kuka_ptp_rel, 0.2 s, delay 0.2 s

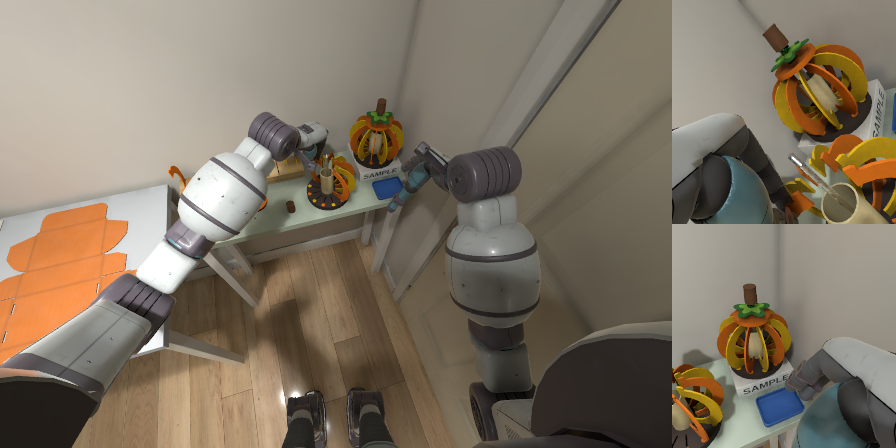R joints 10 13 1 133 15 -93 49, 537 -196 211, 12 46 -88, 88 -46 -12, 119, tips 21 -14 152, 30 130 154, 6 130 155. L joints 40 22 -39 99 24 -62 5, 727 23 128, 21 2 -98, -80 57 -16, 0, tips 22 -50 153, 25 -67 155, 9 -56 79. Torso joints 554. Base. Camera 115 -5 758, 51 -3 -86, -6 -100 0

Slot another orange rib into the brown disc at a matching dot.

L: GRIP(0.6)
L: SET_index({index_x 0.2, index_y -1.9, index_z 1.3})
